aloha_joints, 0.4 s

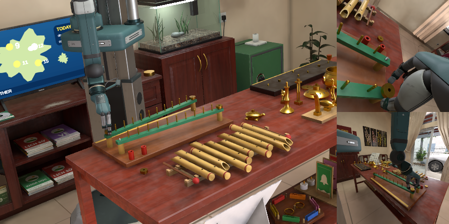R joints -30 57 124 -39 0, 439 239 872, 0 0 -100, 86 50 0, 17, tips 11 25 124, 19 70 125, 6 44 70. Torso joints 801. Base. Camera 1891 1069 1551, -87 -34 -36, -33 94 -10
[-0.529, 1.001, 2.169, -0.677, 0.000, 0.18, 0.011, 0.025, 0.124, 0.019, 0.070, 0.125, 0.006, 0.044, 0.070, 0.801, 0.000, 0.000, 0.000]

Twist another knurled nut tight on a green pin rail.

[-0.529, 1.001, 2.169, -0.677, 0.000, 0.00, 0.003, 0.040, 0.124, 0.028, 0.056, 0.124, 0.006, 0.044, 0.069, 0.801, 0.000, 0.000, 0.000]
